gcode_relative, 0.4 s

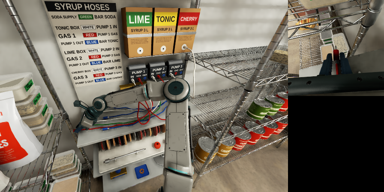R 551 271 20, 18 69 -70, 97 -25 0, 18. Base. Head -23 34. Camera 5 115 531, 76 -33 -56, -39 -92 0

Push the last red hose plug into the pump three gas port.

G91 G1 X-0.4 Y0.5 Z-3.5 A0.0 B0.0 C-0.2 S17.7
